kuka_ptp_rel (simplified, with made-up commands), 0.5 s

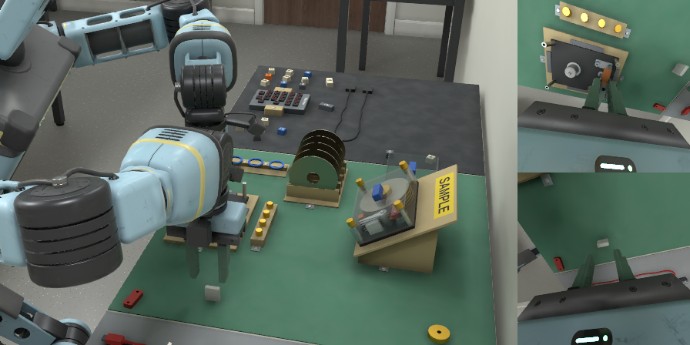R joints 144 40 -111 117 -79 77 -3, 455 -166 67, 0 0 -100, 97 -25 0, 36. L joints 132 18 -93 105 -82 88 75, 449 22 87, 1 0 -100, -21 -98 0, 15. Torso joints 320. Base. Camera 525 -1041 765, 1 86 -51, 100 -1 0

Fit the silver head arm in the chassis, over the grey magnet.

R: PTP_REL {A1 -1.91, A2 -1.09, A3 -0.61, A4 -0.60, A5 -1.88, A6 -1.30, A7 0.77}
L: PTP_REL {A1 -1.42, A2 0.72, A3 -1.01, A4 1.36, A5 -1.87, A6 -1.19, A7 -0.71}
L: GRIP(0.0)
